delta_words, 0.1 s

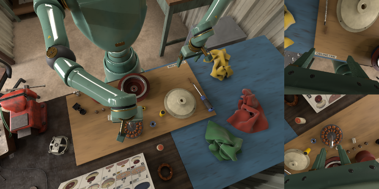R -53 600 126, 0 100 -1, -100 0 -7, 34. L 245 638 451, 0 100 1, -94 0 -33, 94. Base. Camera 801, 0 93 38, 100 0 0

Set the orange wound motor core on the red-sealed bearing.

R down 18 near 1 tipaway 0 L right 0 B500500500
